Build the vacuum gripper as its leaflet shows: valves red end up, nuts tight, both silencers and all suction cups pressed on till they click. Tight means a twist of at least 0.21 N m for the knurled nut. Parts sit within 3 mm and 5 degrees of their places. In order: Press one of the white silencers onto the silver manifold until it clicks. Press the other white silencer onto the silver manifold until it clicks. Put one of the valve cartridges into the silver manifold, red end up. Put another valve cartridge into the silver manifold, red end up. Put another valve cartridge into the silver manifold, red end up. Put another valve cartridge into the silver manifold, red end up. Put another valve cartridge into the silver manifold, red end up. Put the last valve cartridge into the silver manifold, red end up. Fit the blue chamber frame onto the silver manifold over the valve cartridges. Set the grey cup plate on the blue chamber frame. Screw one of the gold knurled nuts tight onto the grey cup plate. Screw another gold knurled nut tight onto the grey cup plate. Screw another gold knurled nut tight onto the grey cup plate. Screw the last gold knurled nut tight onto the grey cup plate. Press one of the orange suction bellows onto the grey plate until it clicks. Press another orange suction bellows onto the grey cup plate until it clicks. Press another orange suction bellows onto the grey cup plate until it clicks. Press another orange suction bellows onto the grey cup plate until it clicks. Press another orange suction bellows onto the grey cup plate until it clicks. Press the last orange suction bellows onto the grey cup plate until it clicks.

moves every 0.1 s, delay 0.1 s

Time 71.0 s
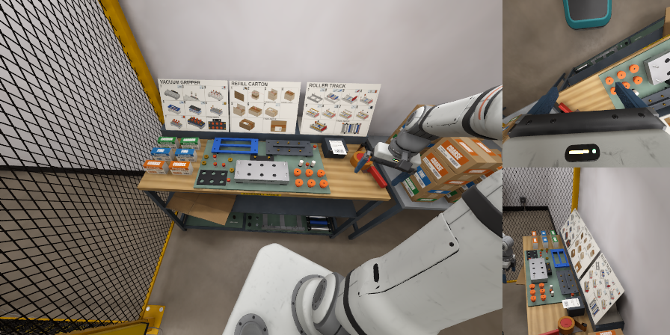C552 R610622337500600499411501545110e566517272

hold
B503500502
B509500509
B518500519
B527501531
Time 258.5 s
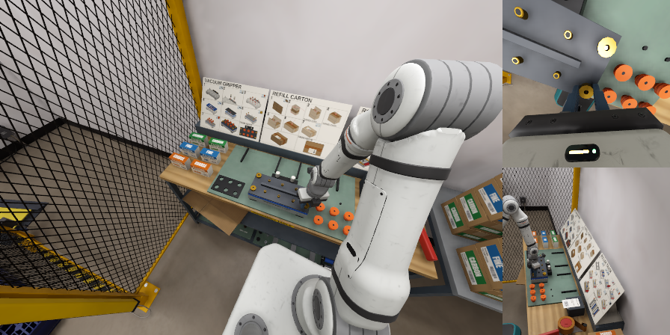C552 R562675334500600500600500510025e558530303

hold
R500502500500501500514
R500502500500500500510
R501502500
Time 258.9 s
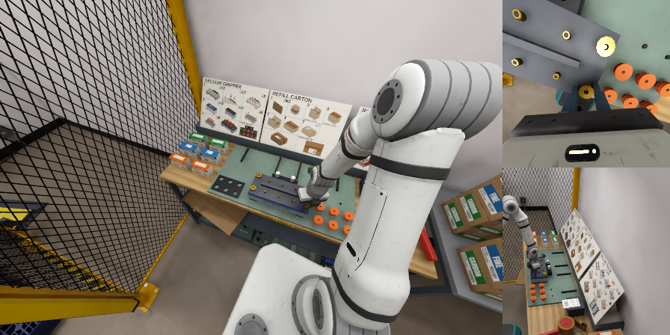C552 R562675335500600500600500509032e558530303

hold
R500500499500497500500
R499499500500477500500
R500499500500455500500
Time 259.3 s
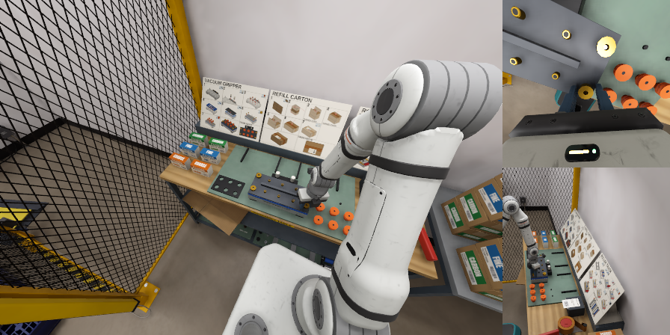C552 R562676334500600500599500513035e558530303

R500499500500444500500
R500499500500442500500
R500499500500441500500
R500499500500441500500
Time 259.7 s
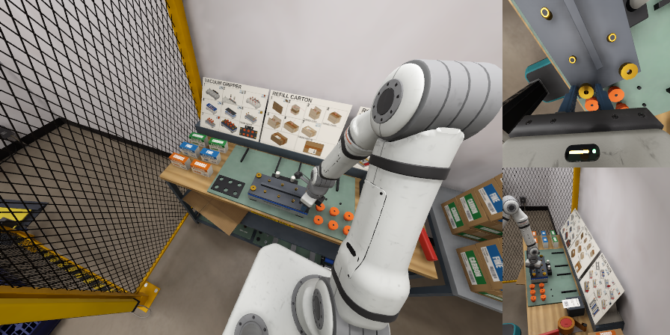C552 R562675334500600500561500579035e558530303

R500499500500441500500
R500500500500441500500
R500500500500441500500
R500500500500441500500
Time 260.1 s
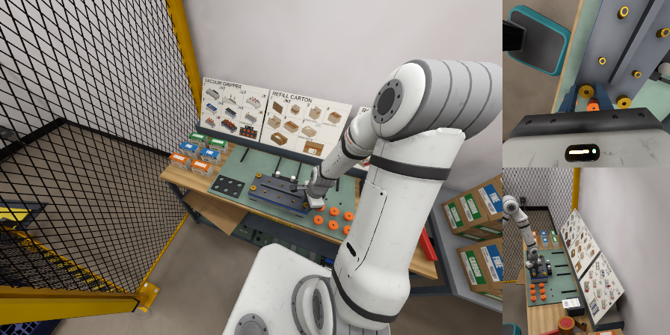C552 R562675334500600500482500598035e558530303

R500500500500441500500
R500500500500440500500
R500500500500440500500
R500500500500441499500
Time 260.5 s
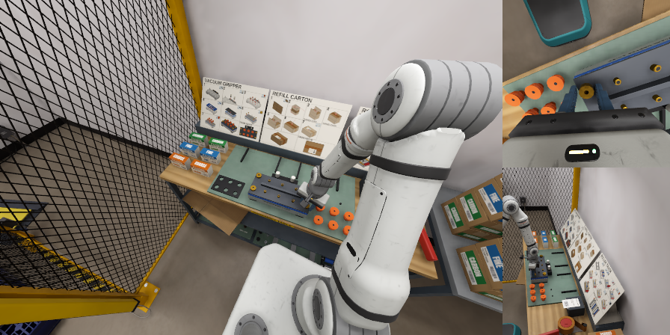C552 R562675334500600500415500552035e558530303

R500500500500441499500
R500499500499441500500
R500499500499441500500
R500500500500441500500
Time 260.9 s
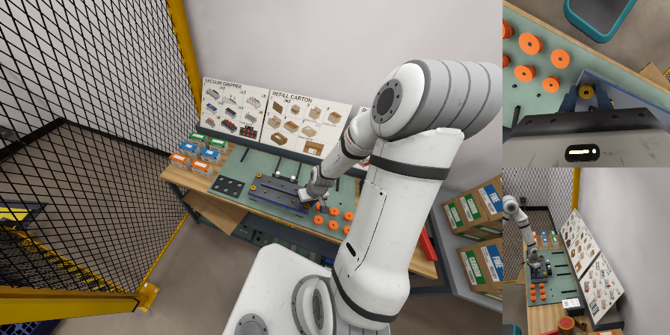C552 R562675334500600499404500471035e558530303

R500500500500441500500
R500500500500441500500
R500500500500441500500
R500500499500441500500
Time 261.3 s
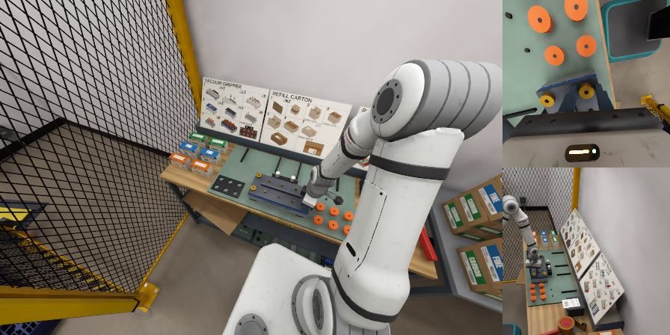C552 R562675335500600500457500410035e558530303

R500500500500441500500
R500500500500441500500
R500500500500441500500
R500500500500445500500
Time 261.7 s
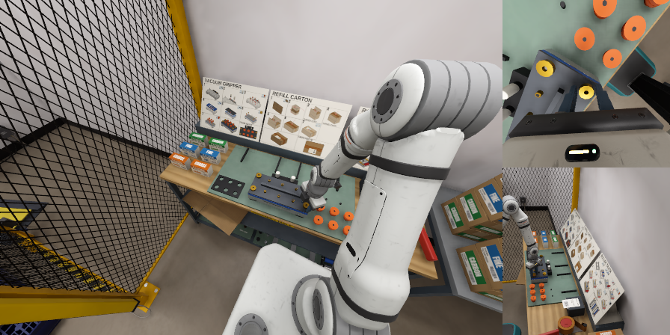C552 R562675334501600500538499408035e558530303

R500499500500464500500
hold
hold
R500500500500500500500
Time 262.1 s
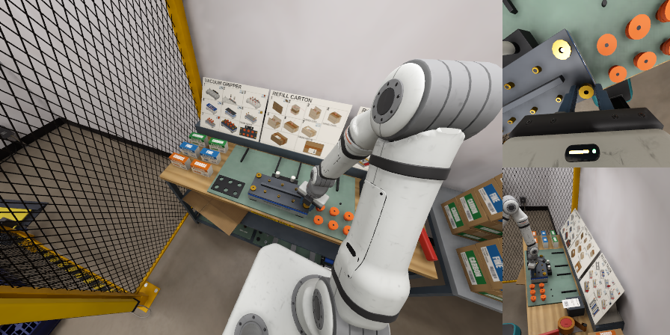C552 R562675334501600500573499431035e558530303

hold
R500500500500500500465
hold
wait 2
R500500500500504500500
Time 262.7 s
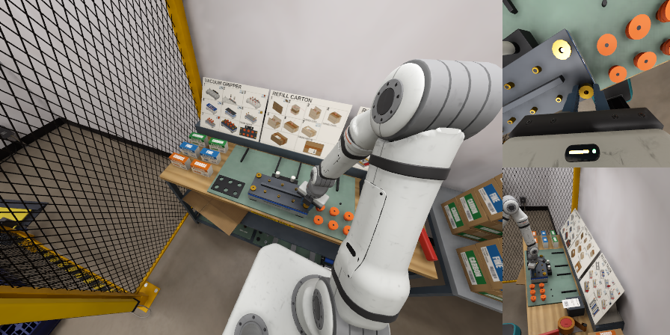C552 R562675335501600500573499432026e558530303

R500500500500523500500
R500500500500544500500
R500500500500556500500
R500500500500559500500
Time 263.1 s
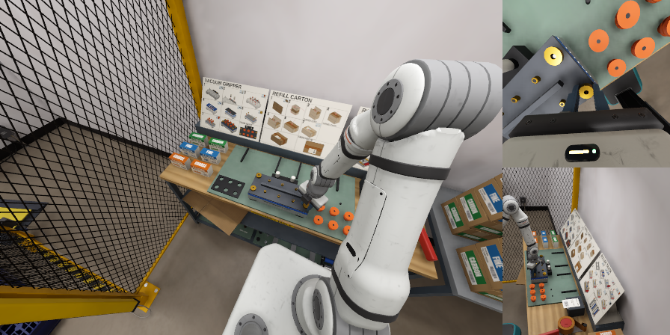C552 R562675334501600500549499413025e558530303

R500500500500560500500
R500500500500559500500
R500500500500559500500
R500500500500559500500
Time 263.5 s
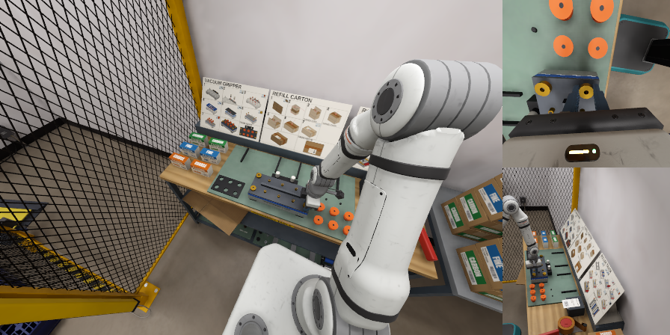C552 R562675334500600499468500405025e558530303

R500500500500559500500
R500500500500559500500
R500500500500560500500
R500500500500560499500
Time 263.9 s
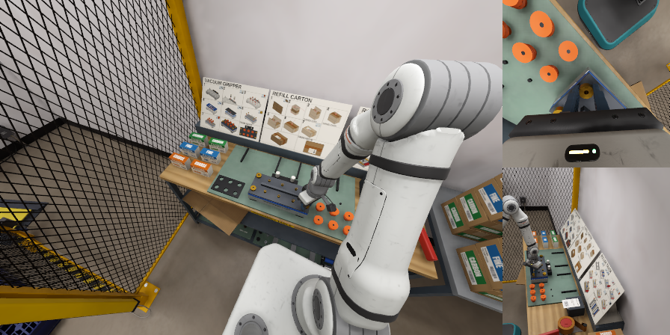C552 R562675334500600499413500451025e558530303

R500500500500559499500
R500500500500559500500
R501500500500559499500
R501500500500559499500
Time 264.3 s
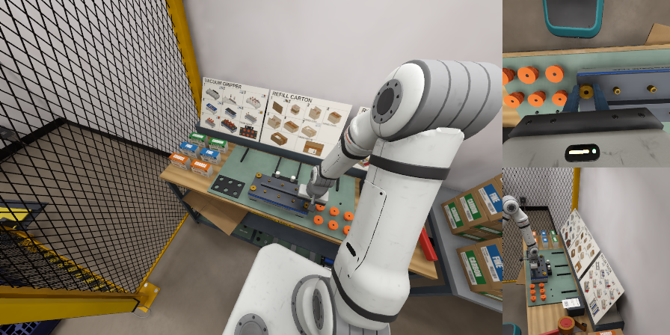C552 R562675334500600499409500542025e558530303

R501500500500559499500
R501500500500559499500
R501500500500559499500
R501500500500559499500
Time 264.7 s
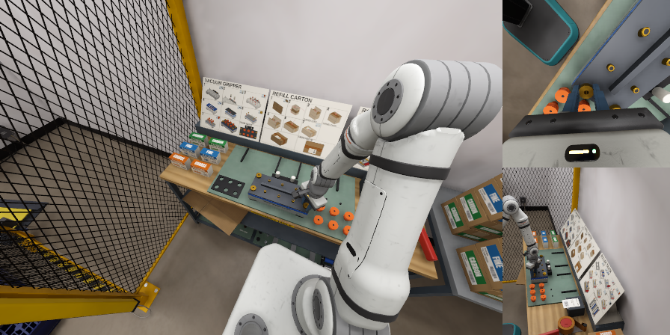C552 R562675334500600500470500596025e558530303

R501500500500559499500
R501500500500559499500
R501500500500559500500
R501500500500559500500
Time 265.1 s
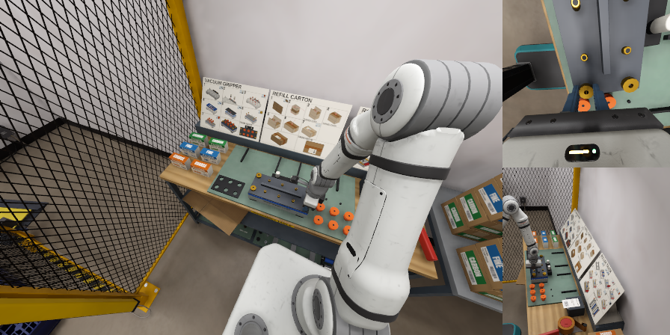C552 R562675335500600500551500586025e558530303

R501500500500559500500
R501500499500555500500
R501500499500536500500
hold
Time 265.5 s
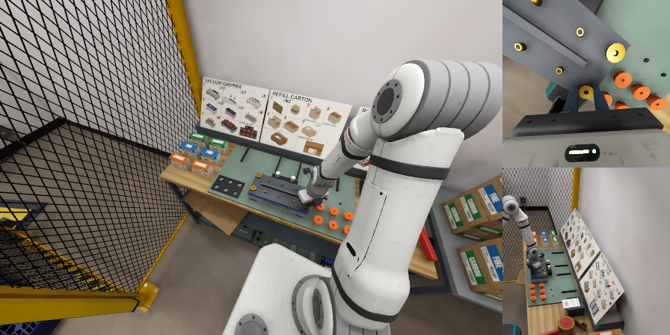C552 R562675335500600500598500522025e558530303

hold
R500500499500500500500
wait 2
R500500499499500500514
R500500499499500500510
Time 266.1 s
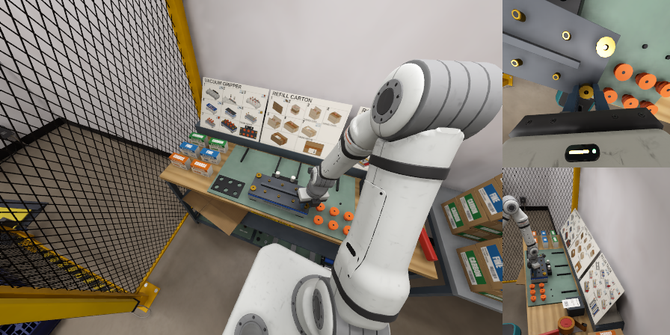C552 R562675334500600500600500509025e558530303

hold
hold
R500500501500496500500
R500500501500477500500
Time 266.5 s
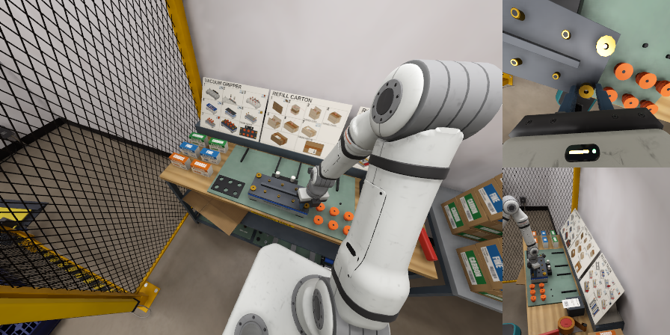C552 R562675334500600499600500509035e558530303

R500500500500455500500
R500500500500443500500
R500499500500441500500
R500499500500441500500
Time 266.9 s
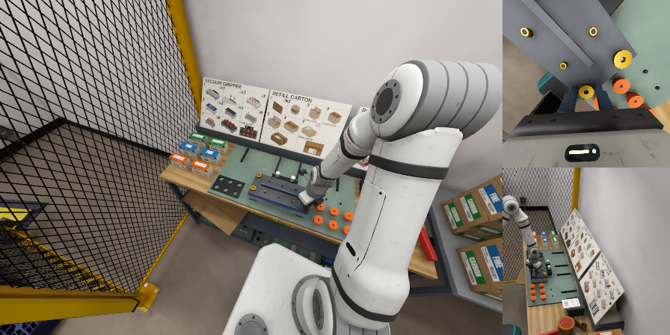C552 R562675334501600499582500557035e558530303

R500500500500441500500
R500500500500441500500
R500500500500441500500
R500500500500441500500
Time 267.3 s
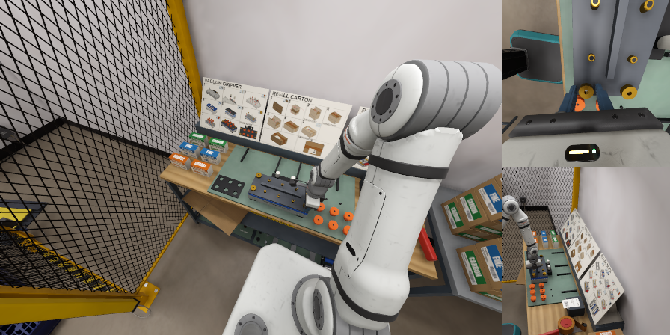C552 R562675334501600500513500599035e557530303

R500500499499441500500
R500500499499441500500
R500500500499441500500
R500500500500441500500
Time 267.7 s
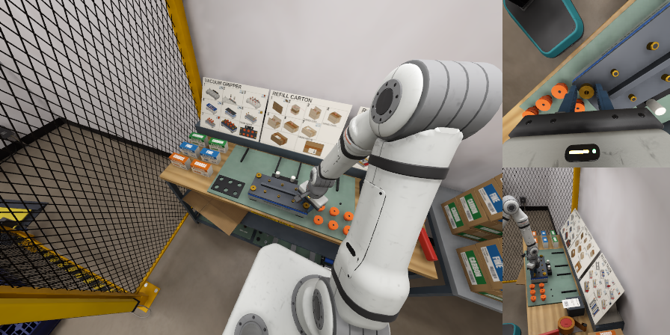C552 R562675334501600500435501576035e557530303

R500500500500441501500
R500499500500441500500
R501499500500441500500
R500500500500441500500
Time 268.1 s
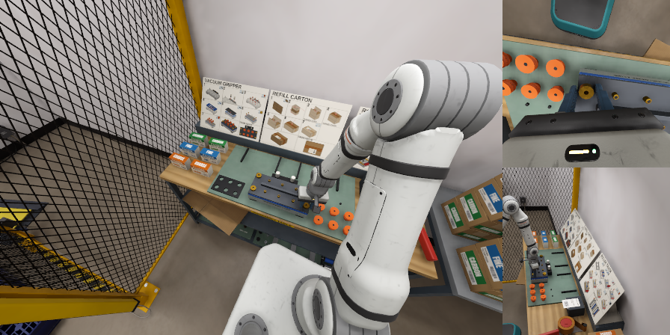C552 R562675334500600500400500503035e558530303

R500500500499441500500
R500500500500441500500
R500500500500441500500
R500500500500441500500
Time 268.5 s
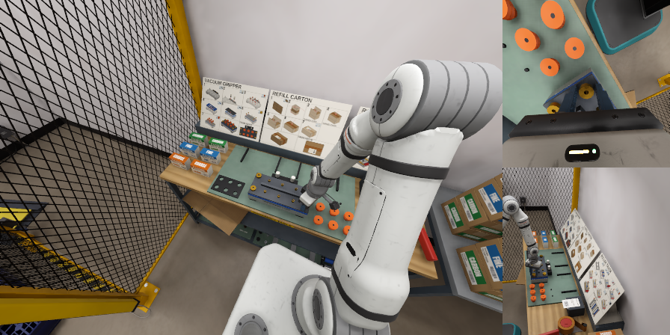C552 R562675334500600499431500428035e558530303

R500500500500441500500
R500500500500441500500
R500499500500441500500
R500499500500441500500
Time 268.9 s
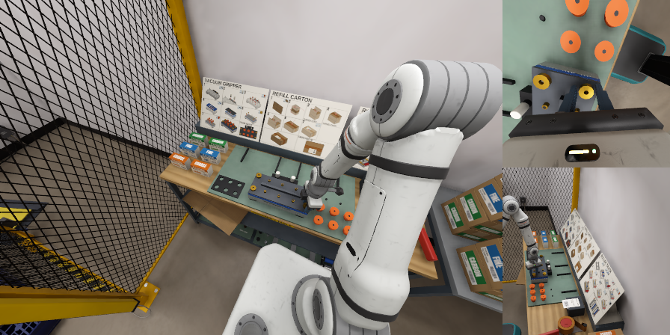C552 R562675334500600500507499400035e558530303

R500500500500444500500
R500500500500464500500
R500500500500485500500
hold
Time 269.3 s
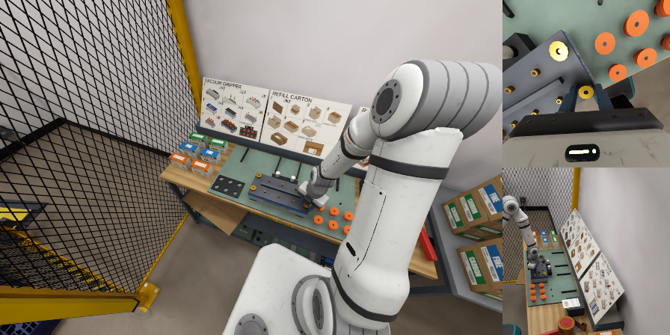C552 R562675334500600499571499430035e558530303

hold
R500500500500501500465
hold
hold
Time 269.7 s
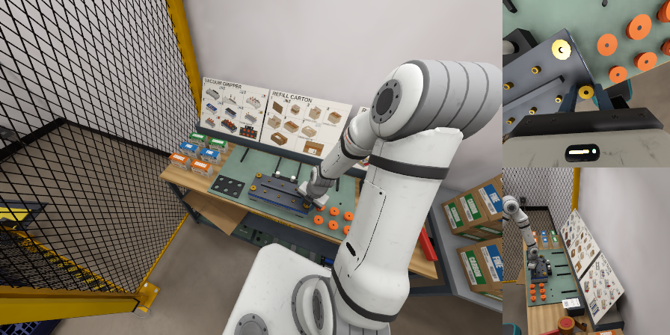C552 R562675334500600499573499432035e558530303

hold
R500500500500504500500
R500500500500523500500
R500500500500544500500
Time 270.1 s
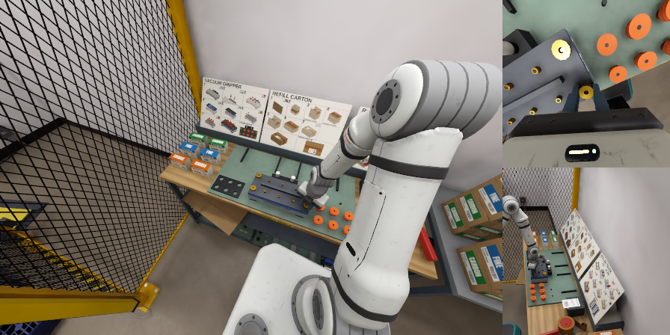C552 R562675335500600499572499430025e558530303

R500500500500556500500
R500500500500559500500
R500500500500560500500
R500500500500559500500
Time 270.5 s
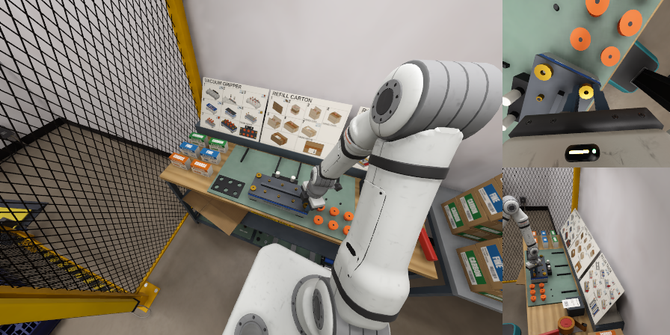C552 R562675334500600499509499400025e558530303

R500500500500559500500
R500500500500559499500
R500500500500559499500
R500500500500559499500
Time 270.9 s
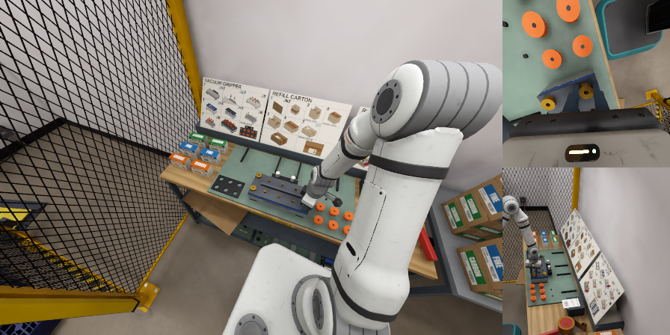C552 R562675334500600499432500426025e558530303

R500500500500559500500
R500500500500559499500
R500500500500559499500
R500500500500560499500
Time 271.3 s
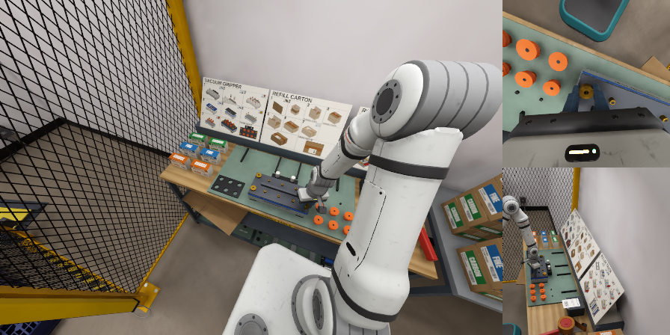C552 R562676334500600499400500501025e558530303

R501500500500560499500
R501500500500559499500
R501500500500559499500
R501500500500559499500
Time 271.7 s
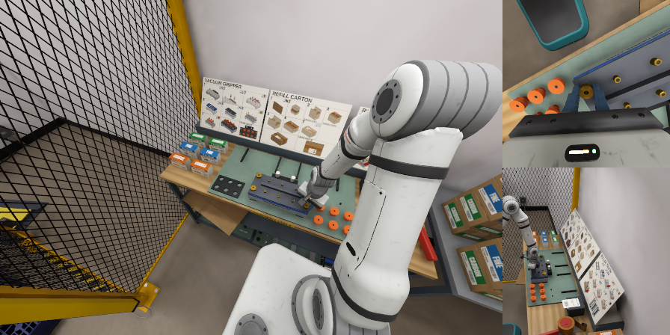C552 R562676334500600500434500575025e558530303

R501500500500559499500
R501500500500559499500
R501500500500559499500
R501500500500559500500
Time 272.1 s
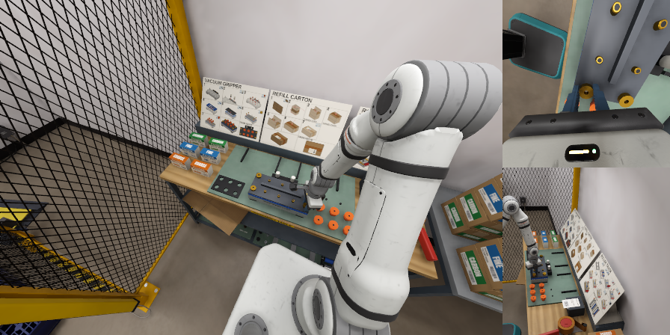C552 R562676335500600500512500599025e558530303

R501500500500559500500
R501500500500559500500
R501500500500559500500
R501500499500555500500
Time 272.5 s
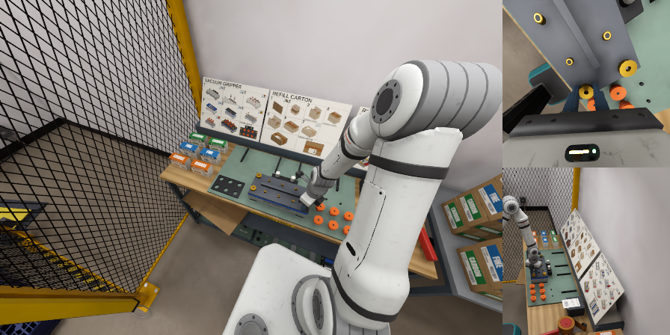C552 R562676335500600500582500558025e558530303

R501500499500536500500
R500500499500515500500
hold
hold
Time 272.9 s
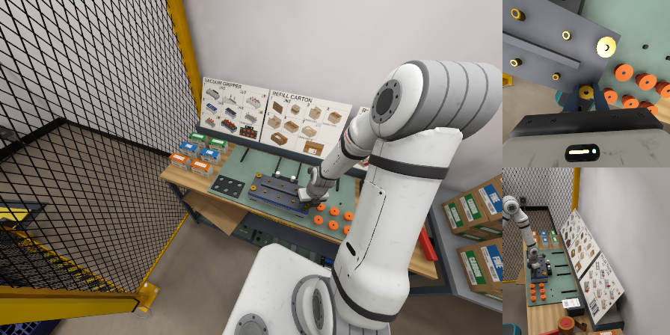C552 R562676334500600500600500509025e558530303

R500500499500499500514
R500500499500500500510
hold
hold
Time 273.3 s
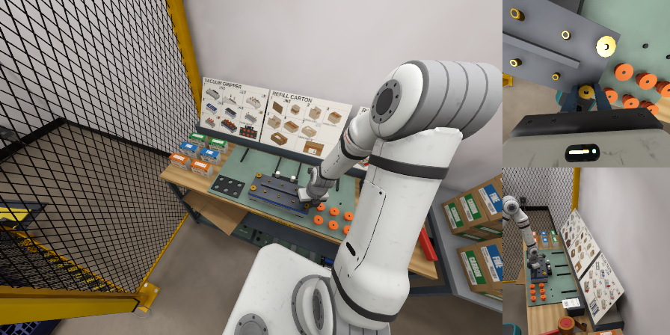C552 R562676334500600500600500508035e558530303

R500499501500496500500
R500500500500476500500
R500500500500455500500
R500500500500443500500
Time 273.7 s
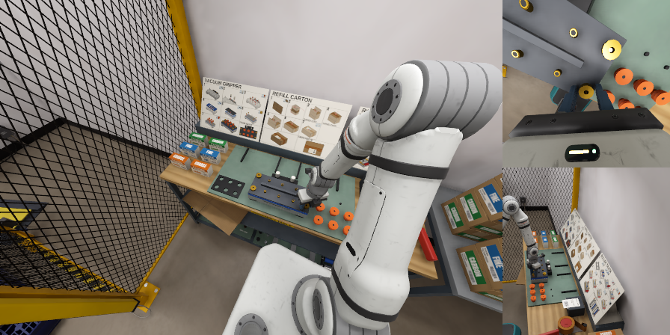C552 R562676334500600500596500529035e558530303

R500500500500441500500
R500500500500441500500
R500500500500441500500
R500500500500441500500
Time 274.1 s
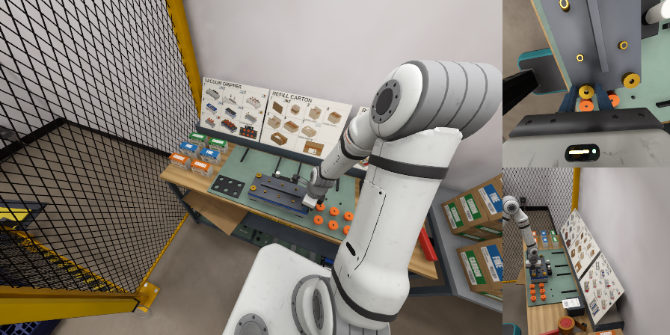C552 R562676334500600500543500590035e558530303

R500500500500441500500
R500500500499441500500
R500500500500441500500
R500500500500441500500
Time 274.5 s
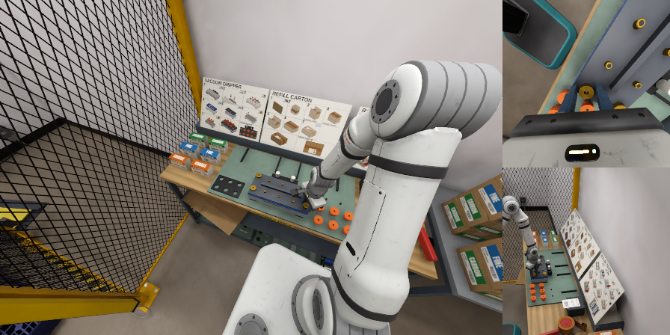C552 R562676334500600499461501592035e558530304

R500499500500441500500
R500499500500441500500
R500500500500441500500
R501500500500441500500
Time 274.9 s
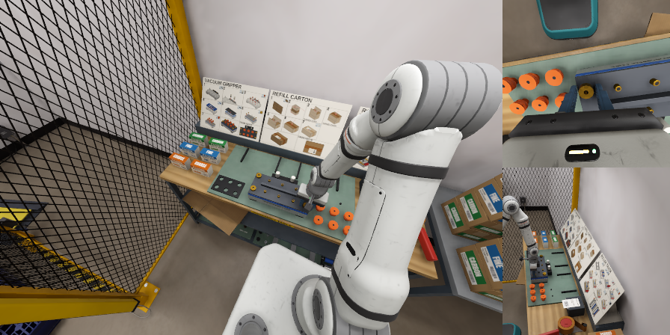C552 R562676334500600500406500533035e558530303

R500500500500441500500
R500500500500441500500
R500500499500441500500
R500500500500441500500
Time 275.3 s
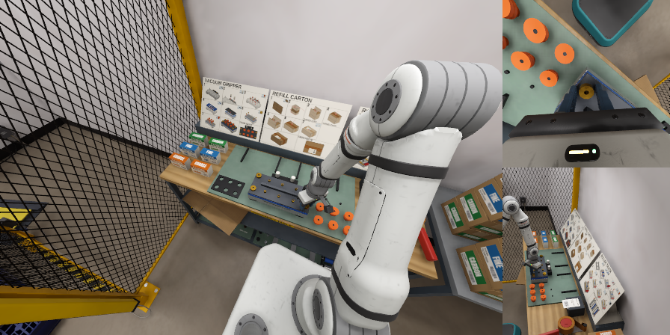C552 R562676335500600500412500452035e558530303

R500500500500441500500
R500500500500441500500
R500499500500441500500
R500499500500441500500
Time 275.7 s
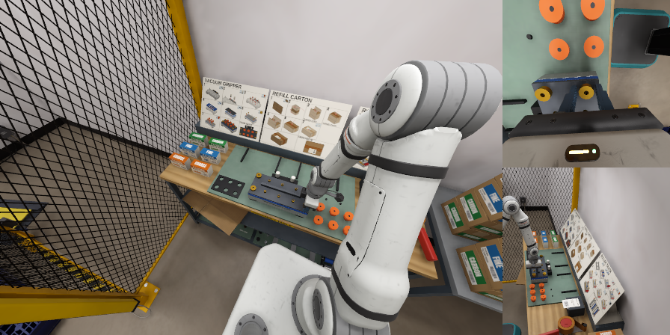C552 R562676334500600499476499403035e558530304

R500500500500441500500
R500500500500441500500
R500500500500444500500
R500500500500464500500
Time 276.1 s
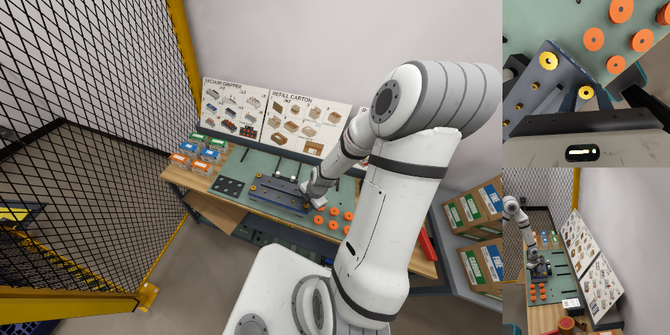C552 R562676334500600499547499412035e558530304

R500500500500485500500
hold
hold
R500500500500501500465
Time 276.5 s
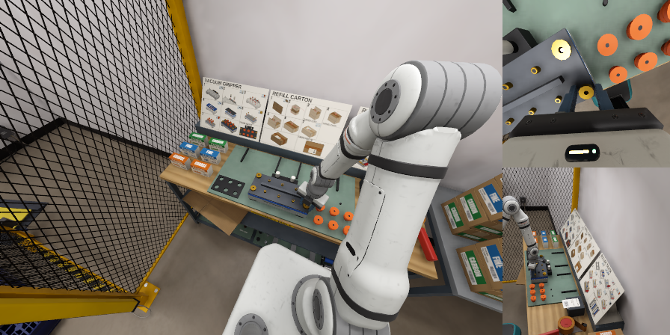C552 R562676334500600499573499432035e558530304

hold
hold
hold
hold
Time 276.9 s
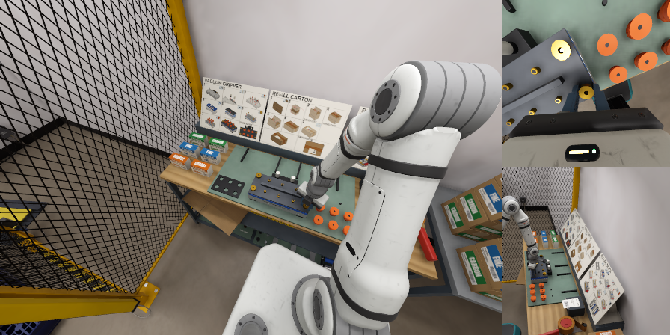C552 R562676335500600499573499432026e558531304

hold
R500499499501504500500
R500499499501522500500
R500499499500542500500
